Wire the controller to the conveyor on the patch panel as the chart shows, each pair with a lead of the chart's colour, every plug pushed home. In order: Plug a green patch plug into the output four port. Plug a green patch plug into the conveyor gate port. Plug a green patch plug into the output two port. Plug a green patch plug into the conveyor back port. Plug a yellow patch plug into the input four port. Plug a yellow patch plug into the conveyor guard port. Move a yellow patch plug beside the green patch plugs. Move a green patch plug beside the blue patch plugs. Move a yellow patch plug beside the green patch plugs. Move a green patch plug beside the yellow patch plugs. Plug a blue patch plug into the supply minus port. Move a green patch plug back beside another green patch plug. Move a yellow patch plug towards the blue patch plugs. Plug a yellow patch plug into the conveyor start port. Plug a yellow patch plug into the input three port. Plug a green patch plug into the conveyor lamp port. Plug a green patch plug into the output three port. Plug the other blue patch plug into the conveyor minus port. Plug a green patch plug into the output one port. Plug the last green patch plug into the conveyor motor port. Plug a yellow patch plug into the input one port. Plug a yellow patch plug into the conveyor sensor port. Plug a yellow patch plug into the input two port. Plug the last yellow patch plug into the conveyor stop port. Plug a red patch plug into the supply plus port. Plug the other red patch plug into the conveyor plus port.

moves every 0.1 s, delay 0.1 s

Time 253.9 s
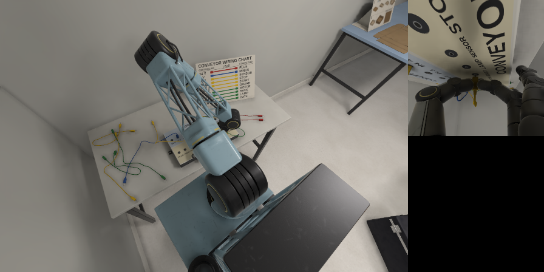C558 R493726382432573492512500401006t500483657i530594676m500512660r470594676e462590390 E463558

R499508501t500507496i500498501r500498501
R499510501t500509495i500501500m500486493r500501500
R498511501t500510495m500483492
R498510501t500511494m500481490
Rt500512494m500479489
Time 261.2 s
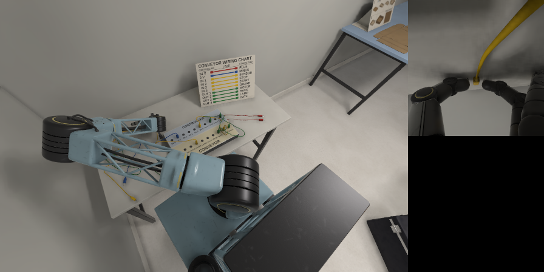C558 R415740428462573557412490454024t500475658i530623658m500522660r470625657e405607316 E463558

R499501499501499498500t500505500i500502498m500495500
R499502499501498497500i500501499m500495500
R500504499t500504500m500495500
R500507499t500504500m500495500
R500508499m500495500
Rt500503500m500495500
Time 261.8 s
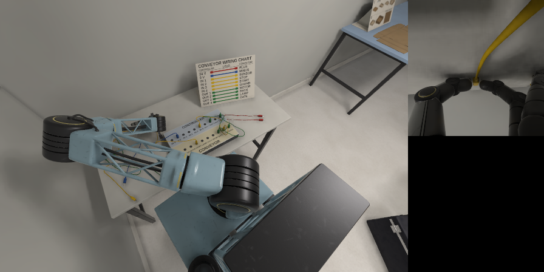C558 R415740429461573556412490453012t500481658i530625657m500516660r470625657e405607316 E463558

Rt500500499m500497498
Rt500505497i500497503m500489493r500497503
Rt500510494i500493506m500481488r500493506
Rt500512493i500489509m500479486r500491508
Rt500513493i500490508m500479487r500492507
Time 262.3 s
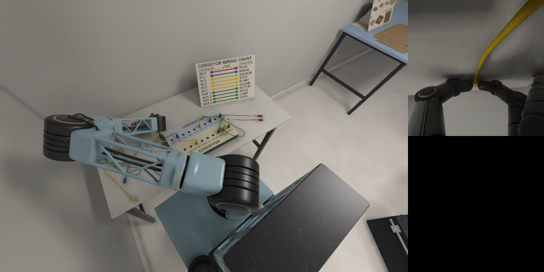C558 R415740429461573556412490453007t500482656i530625657m500512659r470621661e406607317 E463558

Ri500492507m500479488r500492506
Rr500492506
Rr500494504
R500504499i500490508r500495504
R500494499
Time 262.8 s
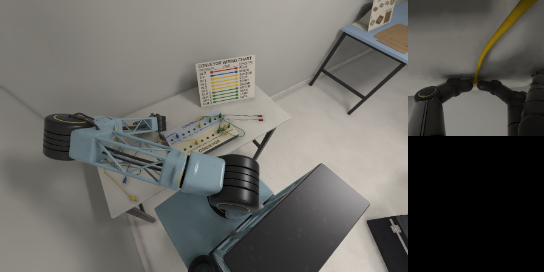C558 R414740428461573556413489453007t500482656i530623658m500512659r470609669e406607317 E463558

R500480499t500513493i500490508r500497502
R501460500
R502444499501500498500t500511495i500492506m500483491e507451484
R508437499499502498500t500508497i500492505m500488494r500498501e507454476
R514439499496504497500t500509495i500492505m500486492r500499500e504466469
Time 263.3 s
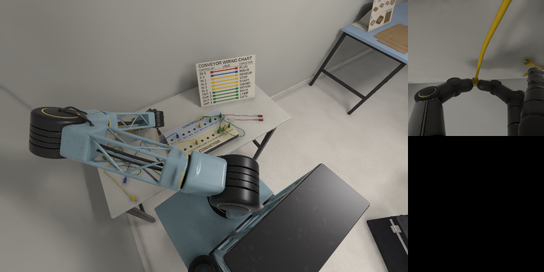C558 R415722428463573557412492452007t500482657i530611668m500512659r470606672e408589310 E463558

R521450501493507495500t500511494m500483490e506470478
R527462505490509494500t500512493i500495503m500481488r500498501e510468495
R532472509488511494500t500513492i500495503m500479487r500496502e515466511
R535481511487512495500t500515492m500478486r500495502e521463527
R536488513487512495500m500478487e526463537
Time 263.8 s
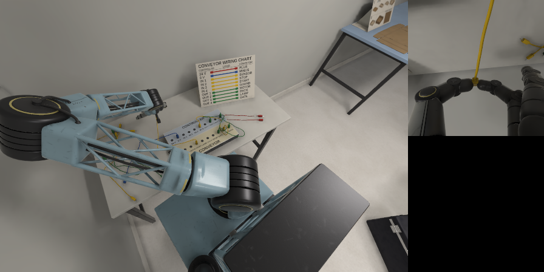C558 R428702429477584549406494466007t500482657i530602673m500512659r470602673e414573309 E463558

R537493516486512495500r500496502e525471541
R538496518485512496500t500514492r500495502e521484542
R540498519484513496500e515498542
R544499521482514497500e512510545
R548499522480515498500
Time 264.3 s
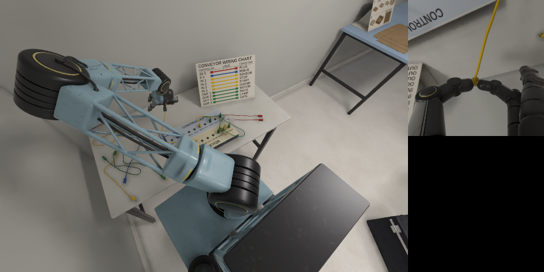C558 R448699437492595529401495489006t500483657i530601674m500512660r470595676e423567330 E463558

R550499522479516498500
R549499520479517500500
R547499517480517501500
R546499514479517503500
R542500508479517504500
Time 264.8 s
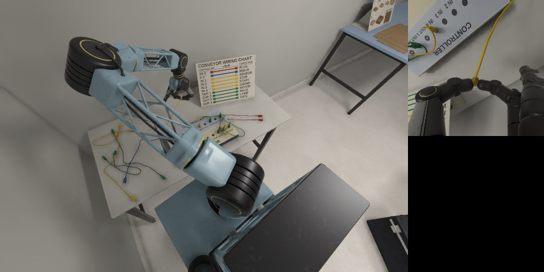C558 R472698446496600496402497519006t500483657i530601674m500512660r470594676e435576358 E463558

R538500502479518506500
R531500493480518507500
R526499484480518509500
R517500473481518510500
R510501463481517511500
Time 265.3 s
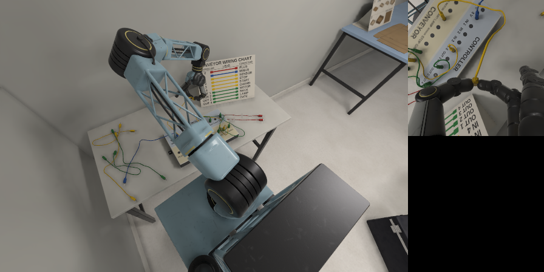C558 R489698442479591465413499549006t500483657i530601674m500512660r470594676e453581379 E463558

R500501453483516511500
R493501446485515511500
R487502441488513510500
R484504441490511509500
R484505453493507506500
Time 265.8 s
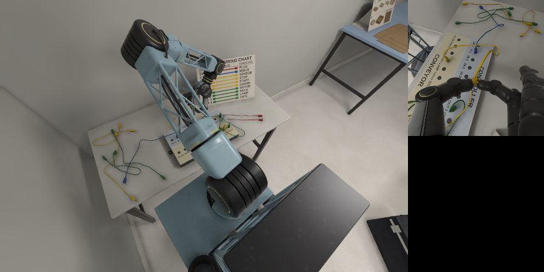C558 R486699416453574453429500571006t500483657i530601674m500512660r470594676e457576380 E463558

R488505467496504504500e493499494
R494504482498501502500e494502497
R498502493t500511493i500499500m500482490r500499501
Rt500509495i500498501m500486493r500498501
Rt500507496i500498501m500490495
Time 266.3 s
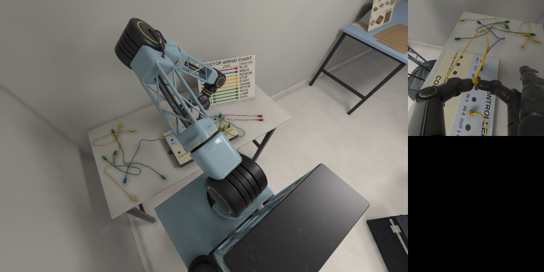C558 R482701404447569452433500574006t500483657i530600674m500512660r470594677e455576378 E463558

Ri500497501r500499500
Ri500499500r500501500
Ri500499500
Ri500498501r500501499
hold
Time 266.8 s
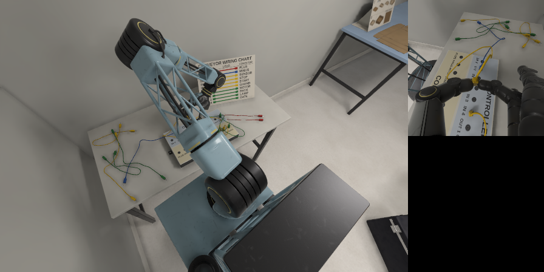C558 R482701404447569451433500574007t500483657i530597675m500513660r470594677e455576378 E463558

hold
hold
hold
hold
hold
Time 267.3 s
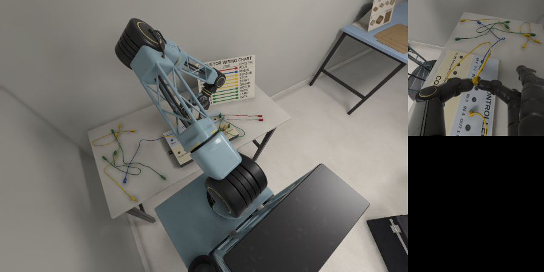C558 R482701404447569451433500574007t500483657i530595676m500513660r470594676e455576378 E463558

hold
hold
hold
hold
R508502508
R516508515499500501500
